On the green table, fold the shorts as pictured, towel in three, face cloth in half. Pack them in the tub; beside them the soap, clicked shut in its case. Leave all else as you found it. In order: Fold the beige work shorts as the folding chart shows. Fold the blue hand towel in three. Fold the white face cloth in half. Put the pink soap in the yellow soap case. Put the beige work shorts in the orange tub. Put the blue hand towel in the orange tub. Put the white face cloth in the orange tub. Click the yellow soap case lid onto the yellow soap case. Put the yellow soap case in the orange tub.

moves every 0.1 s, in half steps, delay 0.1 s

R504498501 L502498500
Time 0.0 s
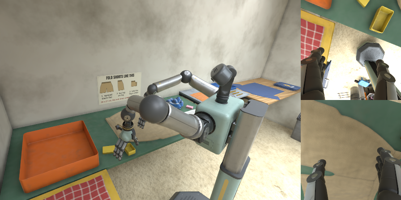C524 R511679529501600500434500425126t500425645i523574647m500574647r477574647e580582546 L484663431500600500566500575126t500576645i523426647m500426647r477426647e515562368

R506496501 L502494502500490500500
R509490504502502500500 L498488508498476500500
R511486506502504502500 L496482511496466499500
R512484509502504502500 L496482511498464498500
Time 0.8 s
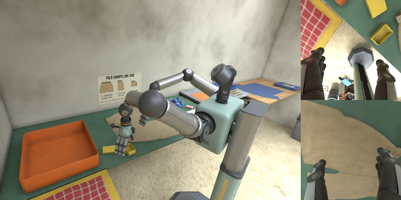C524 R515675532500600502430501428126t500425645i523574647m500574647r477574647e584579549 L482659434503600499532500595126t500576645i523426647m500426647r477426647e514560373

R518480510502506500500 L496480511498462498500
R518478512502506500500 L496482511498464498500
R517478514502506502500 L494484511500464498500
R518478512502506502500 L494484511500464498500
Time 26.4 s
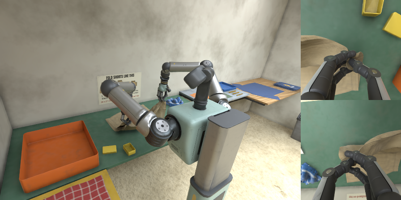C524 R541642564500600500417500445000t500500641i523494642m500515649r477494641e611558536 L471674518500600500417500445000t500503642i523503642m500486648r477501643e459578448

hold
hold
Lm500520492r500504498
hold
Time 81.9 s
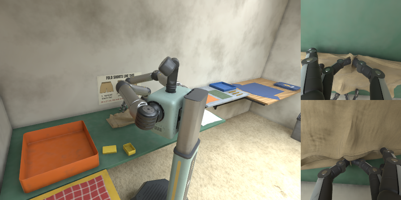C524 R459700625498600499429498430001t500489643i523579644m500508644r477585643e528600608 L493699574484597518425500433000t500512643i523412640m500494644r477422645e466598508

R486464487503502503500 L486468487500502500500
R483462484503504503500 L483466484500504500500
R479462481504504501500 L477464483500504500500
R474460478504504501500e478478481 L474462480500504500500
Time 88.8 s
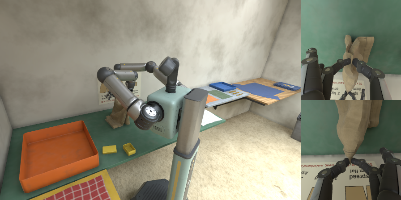C524 R433659607489598515419500441001t500489643i523578645m500508644r477585643e514577589 L466658556487597520417500445000t500512643i523412640m500494644r477422645e447569477

hold
hold
hold
hold
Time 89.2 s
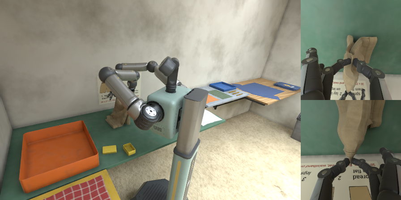C524 R435659608489598514419500441001t500489643i523578645m500508644r477585643e516577591 L468658557487597520417500445000t500512643i523412640m500494644r477422645e448569479

hold
hold
hold
R511502504498500500500 L511502504502502498500
R522508511 L522506511503502497500e504506509
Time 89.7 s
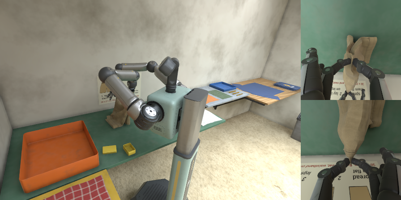C524 R435659608490598514419500441001t500489643i523578645m500508644r477585643e516577591 L469658557487597520417500445000t500512643i523412640m500494644r477422645e448569479

R531512517498500498500 L529510516503502495500e507508516
R535512520498500498500 L533512519504502493500
R538514522 L539516521504502493500
R540518523497500497500 L539520521504502493500
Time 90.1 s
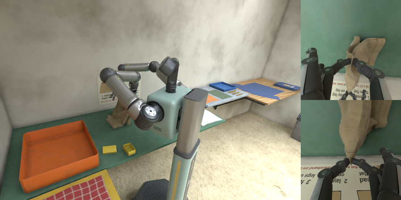C524 R442662612491599513419500441001t500489643i523578645m500508644r477585643e520578595 L475661561492597523416505446000t500512643i523412640m500494644r477422645e449570481

R540522523e524508522 L540522523504502491500
R542524525497500497500e528510522 L542524523504502491500
R544526526e528510522 L542526525504502491500
R544530526498500498500e526514522 L544530526504502491500
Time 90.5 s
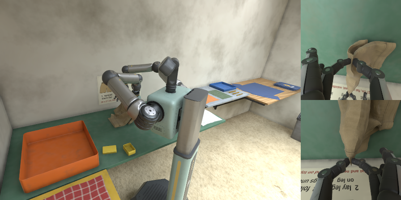C524 R450668618492599510419500441001t500489643i523578645m500508644r477585643e527579601 L484667567498597525416512448000t500512643i523412640m500494644r477422645e450576487

R542532525497500497500 L542532523504502493500
R542536525 L542534523504502493500
R540536523497500497500 L540536523502502492500
R537536520 L536536522504502493500
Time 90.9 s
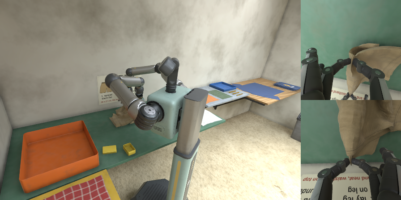C524 R459676624494599508419500441001t500489643i523578645m500508644r477585643e534582607 L493674573504596527416518449000t500512643i523412640m500494644r477422645e452582493

R535538520498500500500 L535538518503502495500
R533538519498500498500 L534538515501502494500
R531538517498500498500 L531536517501502494500
R525536516498502500500 L527536516
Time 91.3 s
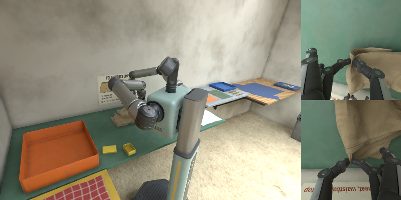C524 R467684629496600506420500441001t500489643i523578645m500508644r477585643e539587610 L500683578509596527416522451000t500512643i523412640m500494644r477422645e455590498

R524534513498500500500 L524532513503500497500e515522517
R520530510498500498500e504532509 L523530509
R517526508 L517526508501500496500
R515524507 L515524505
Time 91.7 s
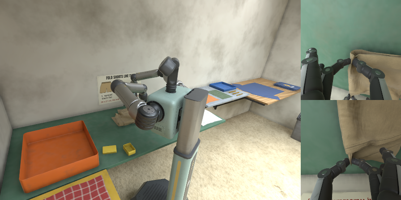C524 R471692632497600505419500441001t500489643i523578645m500508644r477585643e541592613 L505690581511595528416525451000t500512643i523412640m500494644r477422645e458595502

R509512504500500500500 L505512503
L502502498
R501496496
hold
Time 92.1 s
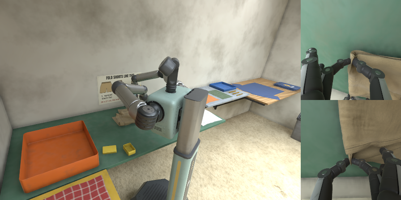C524 R473695633497600505419500441001t500489643i523578645m500508644r477585643e543595614 L506693582512595528417525451000t500512643i523412640m500494644r477422645e460597504

hold
hold
R506504501498500500500 L504504501
R510510502 L508510502502500498500
R511512504498500498500 L510512502
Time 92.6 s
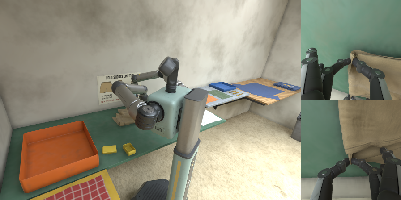C524 R473695633497600504419500441001t500489643i523578645m500508644r477585643e543595614 L507693582512595528417525451000t500512643i523412640m500494644r477422645e460598504

R510510502t500519490 L508510502500500498500m500527483
R506506499t500511494i500506497m500481489 L506506501t500488494i500496497m500517490r500494497
Rt500496500i500514492m500501499r500510493 L502502498t500503499i500491493m500497499r500483491
Rt500485502i500521487m500516502r500517488 Lt500513502m500483503r500482489
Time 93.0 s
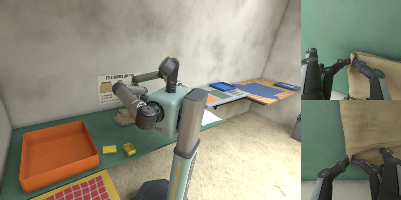C524 R475698634498600503419500441001t500489643i523579644m500508644r477585643e543596614 L508696584514595529417527451000t500512643i523411640m500494644r477421644e460600505

R500496498t500484502i500515490m500519503r500515489 Lt500515502i500492493m500479503r500484489
Rt500485502i500510493m500518503r500511491 Lt500514502i500492493r500493495
Rt500492501i500507495m500508501r500507494 Lt500508501i500494495m500491501r500495496
Rt500497500m500502500 Lt500503500m500498500
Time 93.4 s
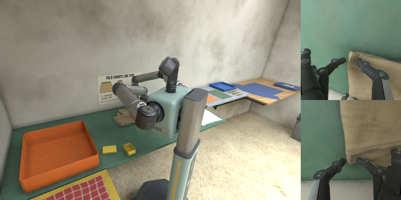C524 R475698635498600503419500441030t500476645i523597633m500523647r477599633e543596614 L508696583514595529417527451029t500524644i523402632m500477646r477404635e460600505

Lr500495496
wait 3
Lr500498498
hold
hold
Lr500497497
R500496498t500498500m500502500 L501496496t500503500m500498500r500497497
R502484498t500495500m500505500 L499484496t500506500m500494500
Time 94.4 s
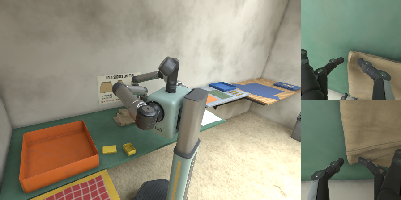C524 R475698635498600503419500441035t500473645i523603629m500525647r477603629e543596614 L508696583514595529417527451034t500527645i523397629m500475646r477399631e460600505

R505470497t500492500m500508500 L497470493t500508500m500492500
R509460496 L496460491500500502500m500494500
R511454496502498500500t500496500m500504500 L492456488
R513450495 L487450483497500503500
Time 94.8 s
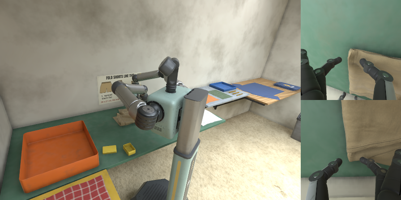C524 R476693635498600503419500441047t500467645i523603629m500532647r477603629e545594614 L507691583513595529417526451047t500533645i523397629m500468646r477400631e459597504

R518446492502498500500 L480446479495498505500
R521442488502496502500 L473444472495498505500e492454480
R524440485502494502500e531472500 L464444466495498505500
R529440480500494500500e531468498 L457442460493500505500
